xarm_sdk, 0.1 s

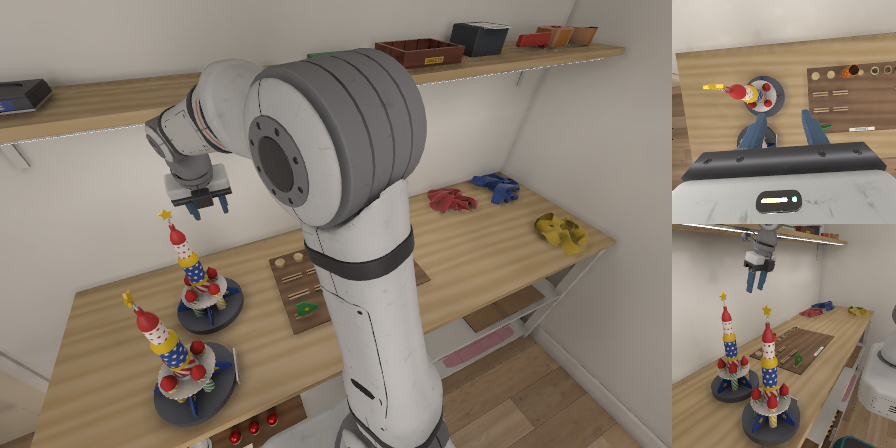R 576 163 1184, 34 0 -94, -1 -100 0, 50. Camera 0 115 1586, 68 -31 -66, -42 -91 0
arm.set_servo_cartesian([575.9, 162.9, 1184.3, 179.9, -20.1, -0.4])
arm.set_gripper_position(386)

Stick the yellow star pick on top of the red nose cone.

arm.set_servo_cartesian([575.5, 159.1, 1184.2, 179.7, -20.1, -0.4])
